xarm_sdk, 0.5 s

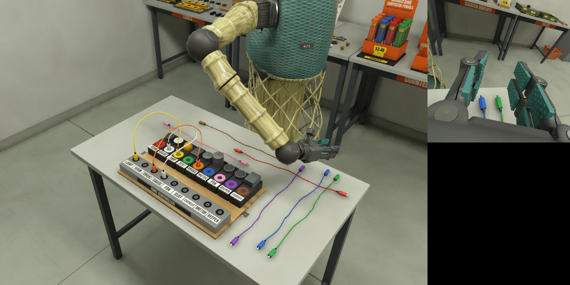R 666 -22 155, -41 86 -32, 90 43 0, 42. Base. Camera 1741 -568 1034, -80 7 -60, 10 100 -1
arm.set_servo_cartesian([666.5, -21.6, 154.7, 179.5, -71.5, 116.1])
arm.set_gripper_position(321)
base.move(0.0, 0.0, 0.0)

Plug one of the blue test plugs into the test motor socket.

arm.set_servo_cartesian([666.6, -16.1, 54.1, 179.4, -72.2, 134.0])
